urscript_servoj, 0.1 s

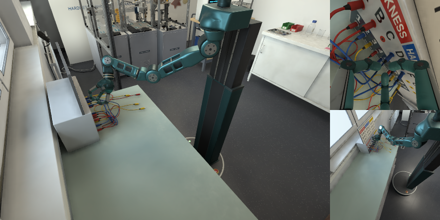R joints 32 53 59 41 -111 31, 675 -231 148, 67 -1 -74, 36 -87 34, 20, tips 0 -18 136, 16 9 136, -17 10 137. Torso joints 679. Base. Camera 753 685 792, -40 -65 -64, -86 50 2
servoj([0.5558, 0.9259, 1.0371, 0.7142, -1.9289, 0.5470])
rq_move(220)
set_thumb([0.000, -0.018, 0.136])
set_index([0.016, 0.009, 0.136])
set_middle([-0.017, 0.010, 0.137])
set_torso([0.679])
set_base([0.000, 0.000, 0.0000])

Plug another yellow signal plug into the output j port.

servoj([0.5509, 0.8092, 1.2908, 0.7394, -1.9566, 0.6867])
set_thumb([0.000, -0.018, 0.137])
set_index([0.015, 0.009, 0.136])
set_middle([-0.016, 0.010, 0.137])
set_base([0.000, 0.000, -0.0001])
